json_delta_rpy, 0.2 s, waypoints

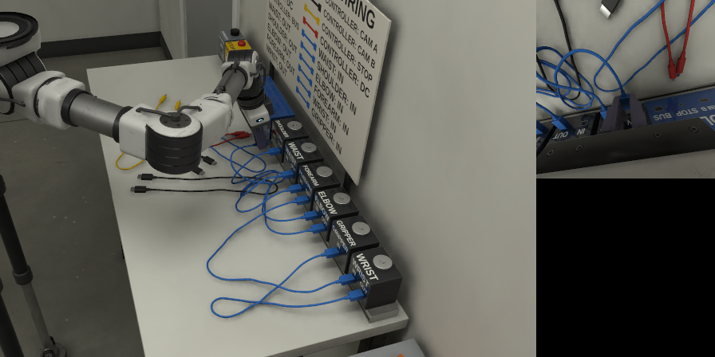R 756 40 852, 23 0 -97, -1 100 0, 15. Base. Camera 364 -1055 1696, 28 72 -64, 95 -31 6

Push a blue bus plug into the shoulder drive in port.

{"arm": {"position": {"x": 9.4, "y": -0.9, "z": 0.1}, "grip": 0.00}, "base": {"forward": 0.0, "left": -0.1, "turn_left": 0.0}}
